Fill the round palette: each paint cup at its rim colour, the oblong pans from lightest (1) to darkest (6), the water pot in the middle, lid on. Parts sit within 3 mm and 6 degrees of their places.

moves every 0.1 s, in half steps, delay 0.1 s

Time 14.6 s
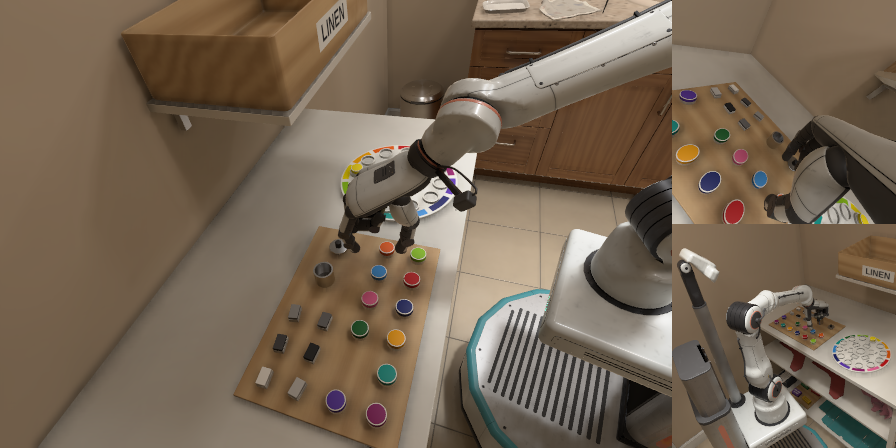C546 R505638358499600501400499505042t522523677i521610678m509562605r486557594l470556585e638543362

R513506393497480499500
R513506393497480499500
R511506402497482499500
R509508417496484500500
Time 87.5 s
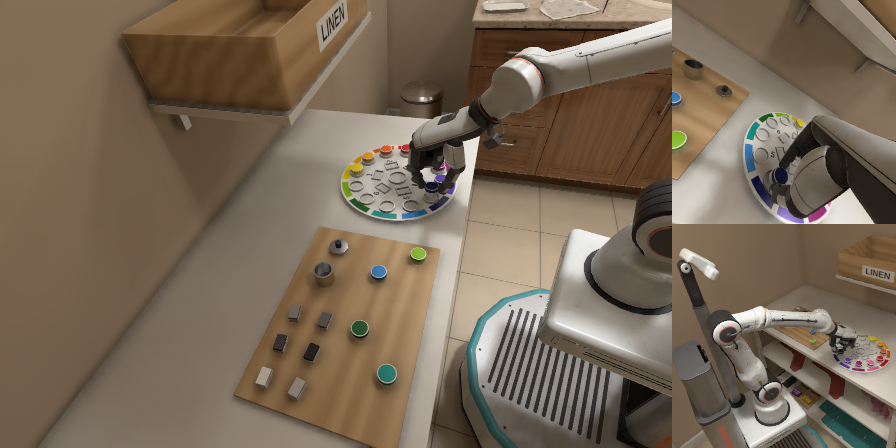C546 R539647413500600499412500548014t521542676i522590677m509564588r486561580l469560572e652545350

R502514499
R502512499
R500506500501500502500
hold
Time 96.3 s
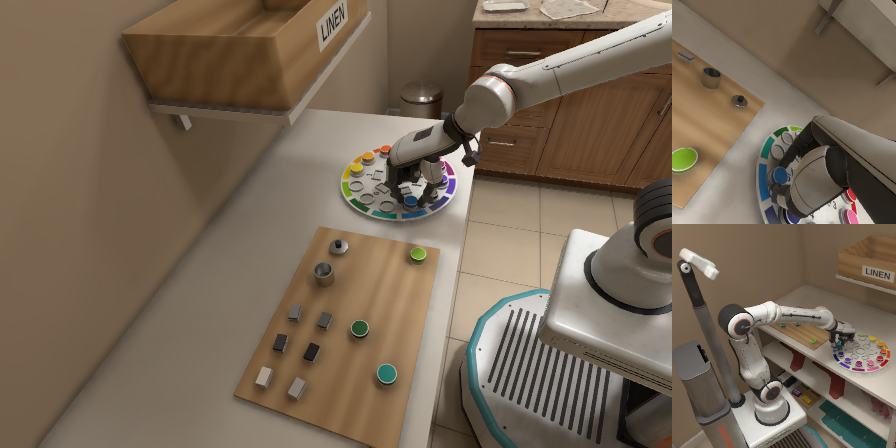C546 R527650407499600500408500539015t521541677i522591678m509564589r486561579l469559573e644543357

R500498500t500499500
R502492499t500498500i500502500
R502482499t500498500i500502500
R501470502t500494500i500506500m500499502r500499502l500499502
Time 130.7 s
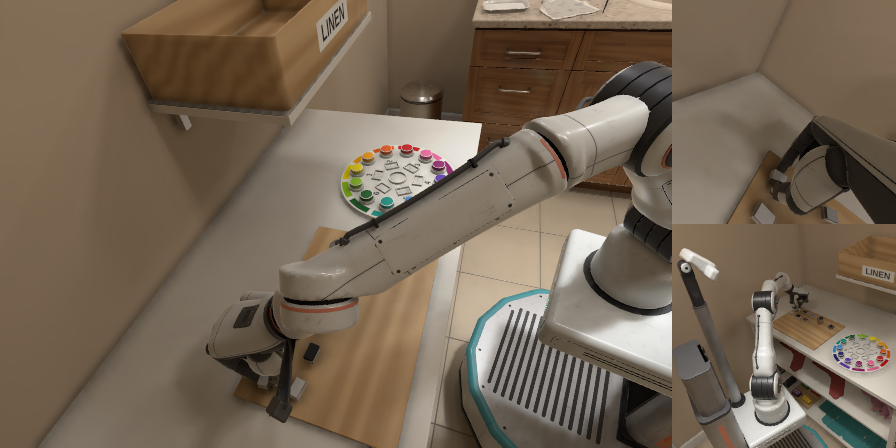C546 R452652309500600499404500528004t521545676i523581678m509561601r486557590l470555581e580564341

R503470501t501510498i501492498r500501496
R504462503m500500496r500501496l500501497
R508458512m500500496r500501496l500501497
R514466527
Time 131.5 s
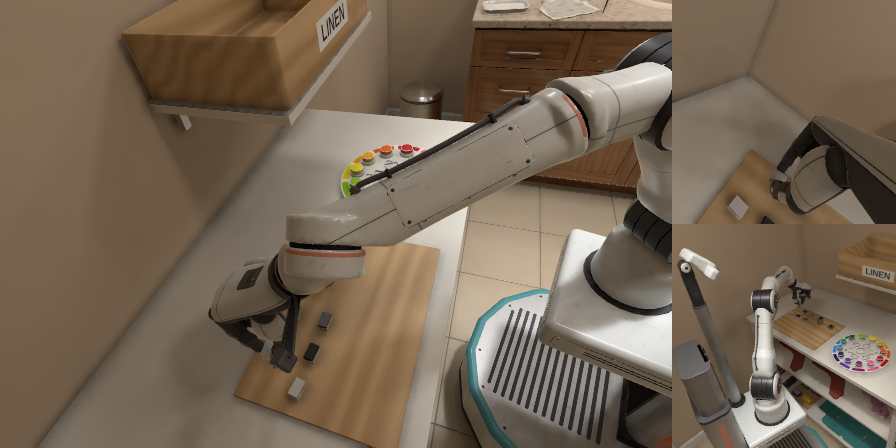C546 R457640321501600497404501529004t521546676i523581678m509562591r486559581l469558573e589556349

R544488596496502497500m500502498r500502499l500501499
R544490599496502497500
R543494597495502496500
R544494596
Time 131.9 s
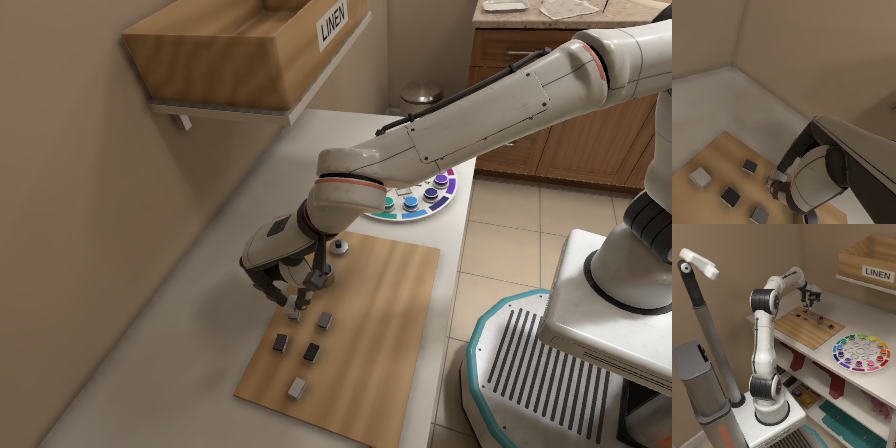C546 R466638342502600494405504530005t521546676i523581678m509564589r486561580l469560572e599550357

R545494598498502496500
R544494596498502496500
R542496595496502497500
R544496596496502496500
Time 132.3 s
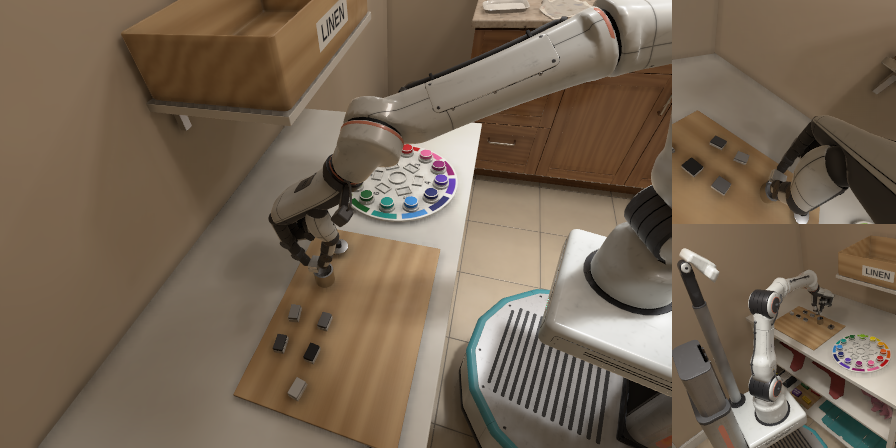C546 R476637363504600491405506531005t521546676i523581678m509564589r486561580l469560572e608547362

R544498596
R544498599498502496500
R544500596498502496500
R544500596498502496500
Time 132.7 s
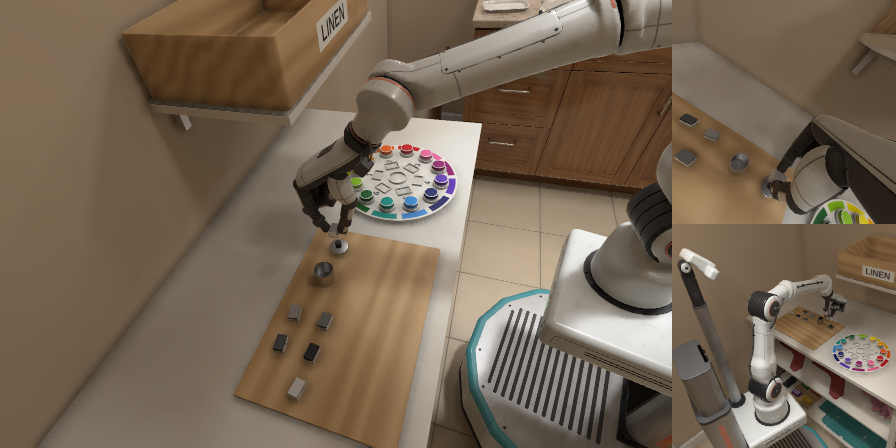C546 R485637383505599488406509532005t521546676i523581678m509564589r486561580l469560572e613545366

R545502598498502496500
R542502595496502497500
R542502595496502497500
R544504599497502495500
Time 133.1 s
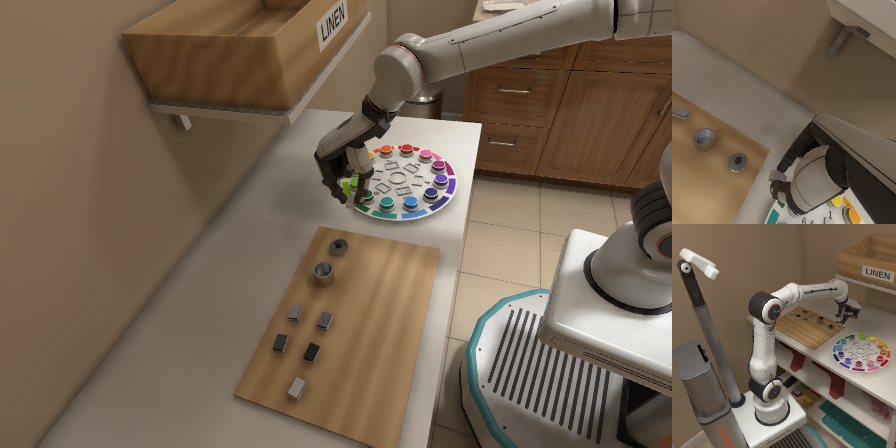C546 R494638404507599485406512533005t521546676i523581678m509564589r486561580l469560572e615545370

R544504596498502496500
R544506595498502496500
R539506586498502496500
R534506577498502496500
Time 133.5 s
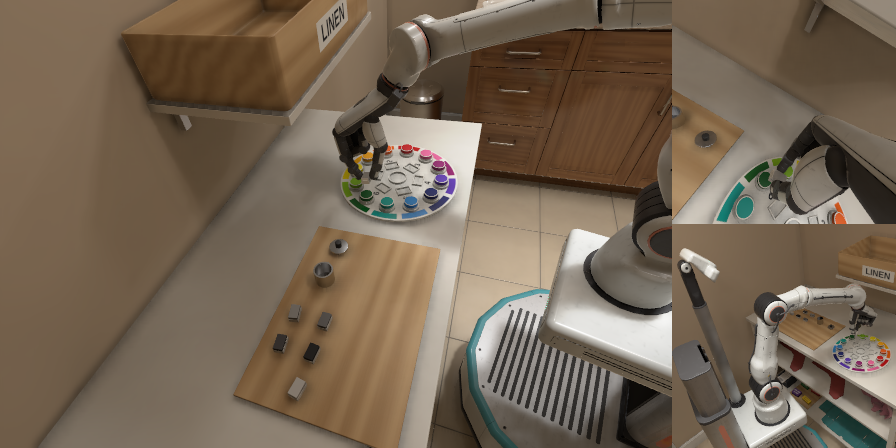C546 R503639425509598482407515534005t521546676i523581678m509564589r486561580l469560572e614546376

R527510558498502496500
R522516543
R514522527500500500500
R508524516500500500500
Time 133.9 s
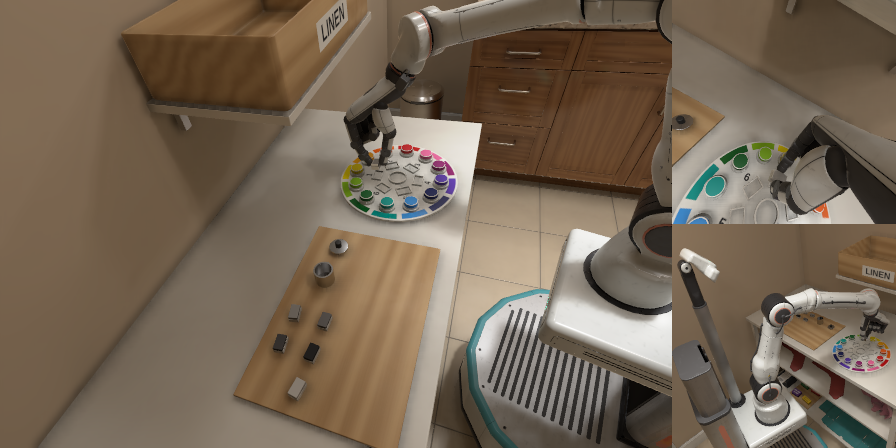C546 R508642437510597480408517535005t521546676i523581678m509564589r486561580l469560572e612548380

R505514509
hold
R502498499
hold
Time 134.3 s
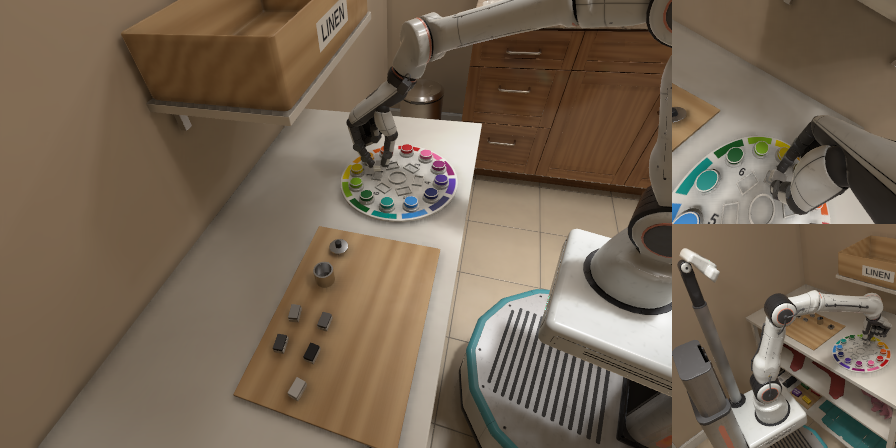C546 R509645438510597480408517534005t521546676i523581678m509564589r486561580l469560572e611548381

hold
hold
R501498497
hold
hold
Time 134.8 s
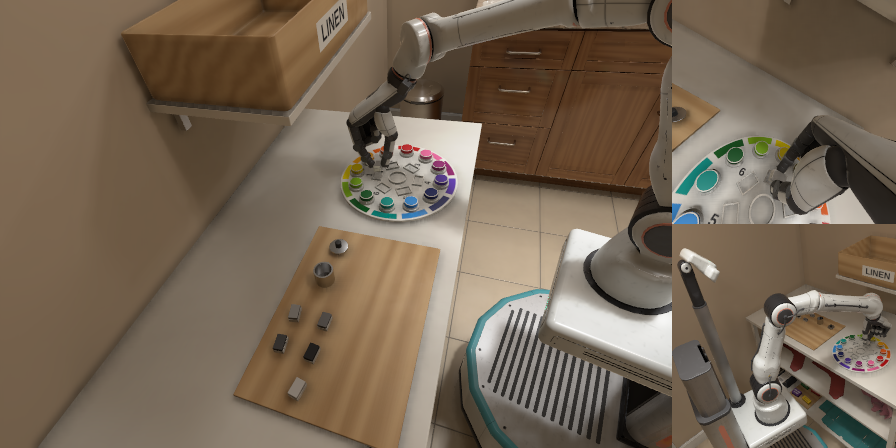C546 R509645438510597480408517534005t521546676i523581678m509564589r486561580l469560572e611548381

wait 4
R500508500
R498518501
R500522500
R500514500
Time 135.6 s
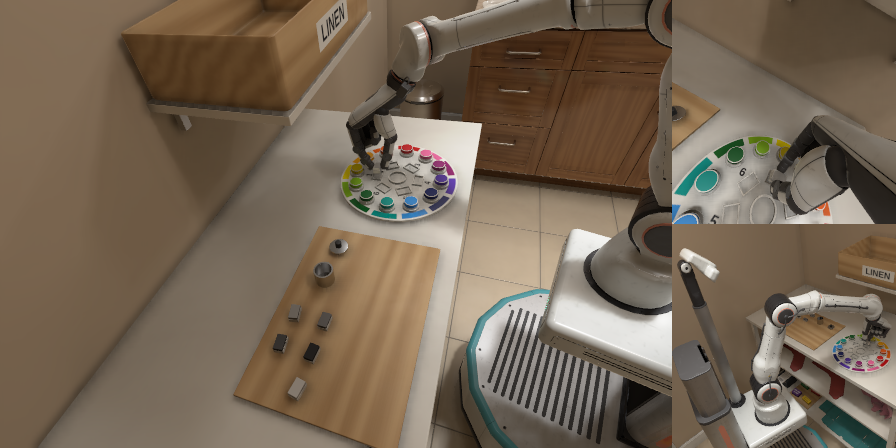C546 R508648438511597480408517534005t521546676i523581678m509564589r486561580l469560572e610549382

R499506503
R500502504
R503502501507502505500t502508498i501491497
R506504495517502512500
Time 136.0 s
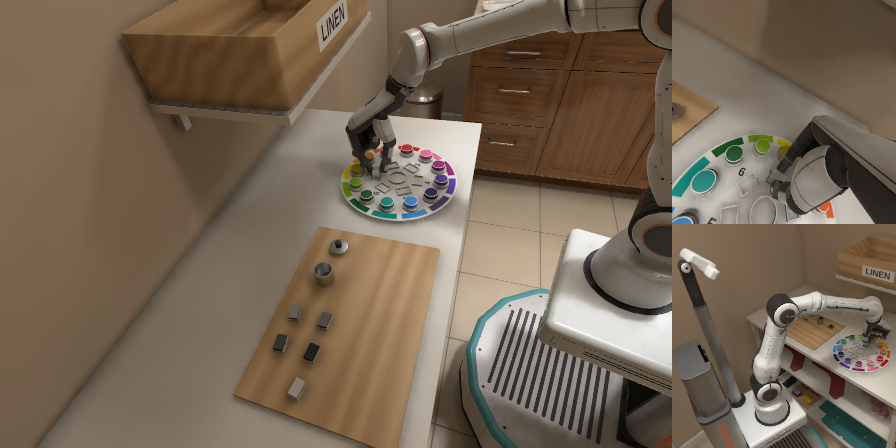C546 R508649439510598481408516535005t522546676i523581678m509564589r486561580l469560572e610548381

R509502487525500514500
R509502487525500514500
R506502490516500510500
hold
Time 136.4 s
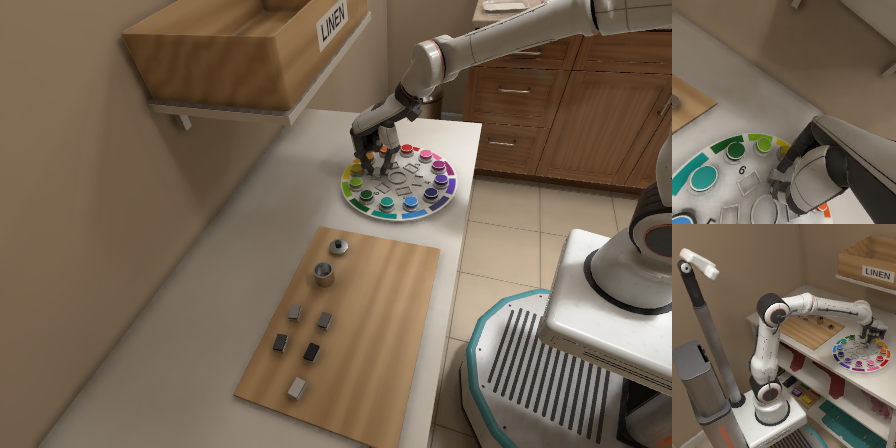C546 R509651438501600497407502537005t522546676i523581678m509564589r486561580l469560572e617545374

hold
R502498499500500500500
R502498499
hold
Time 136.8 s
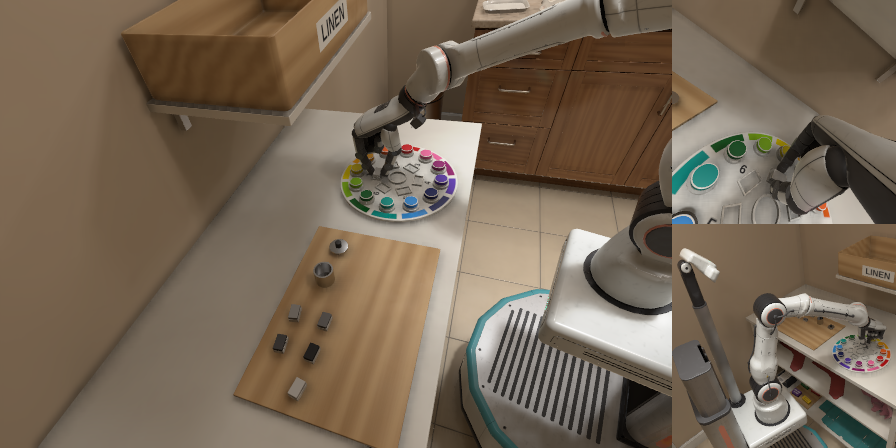C546 R509651438500600498407500537005t522546676i523581678m509564589r486561580l469560572e618545374

Rt501507499i501493498
Rt500502499i500498499
R502498499500502500500t500499500i500501500
Rt500499500i500501500
Rt501498500i500502500
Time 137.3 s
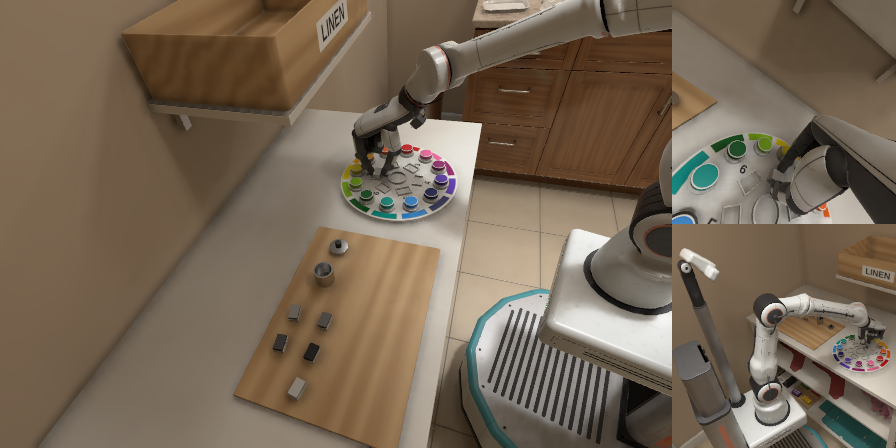C546 R509651438500600498407501538008t521544677i523582678m509564589r486561580l469560572e618545374

R502490499t500498500i499502500
R502482499t500495500i499508500m500499502r500499502l500499502
R501470502t500490500i499513500m500501505r500498506l500500504
R502462499t500487500i499516500m500500507r500498505l500499505
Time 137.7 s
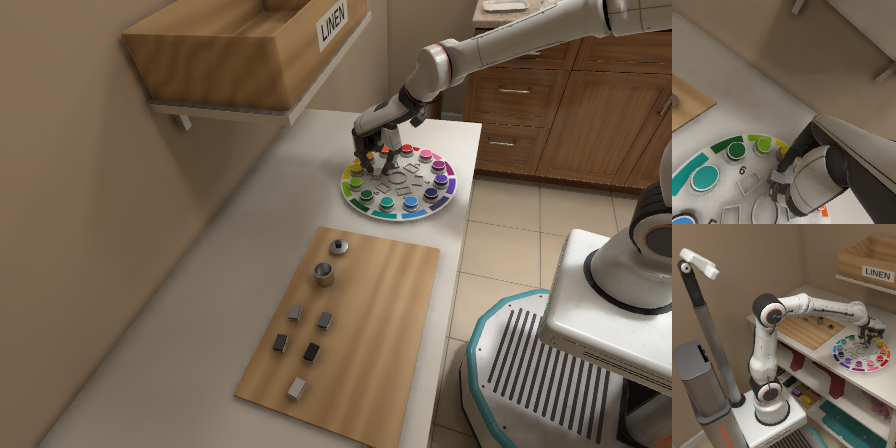C546 R509648437500600498407501538014t521540677i522588678m509564590r486560581l468559573e619545373

R498464487t500492500m500496508r500498509l501497508
R493474472t500497500m499498509
R485478454500502500500i500502500m499499507r500499506l501499503
R481480436m500501505r500500503l501500502
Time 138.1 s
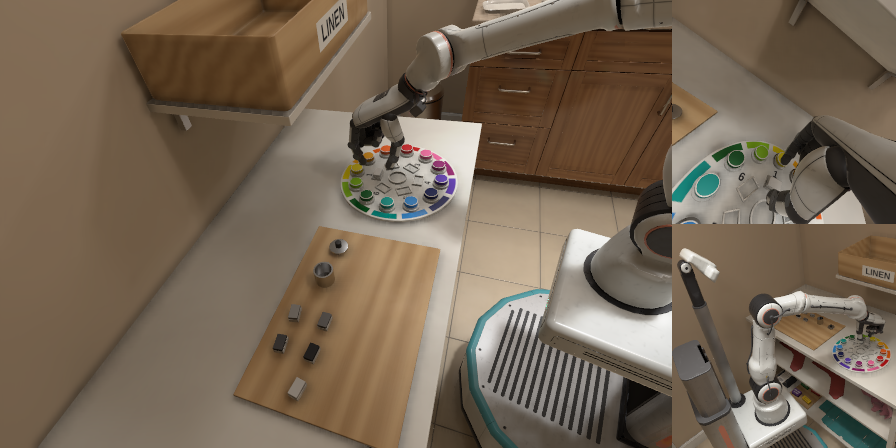C546 R508642434500600498407500538030t521530677i521602678m509561601r486557591l469556582e621544371

R475484416500502500500m500500503r500500502l501500502
R472486404500502500500
R470490401500502500500r500500501l500499501
R470490401500502500500
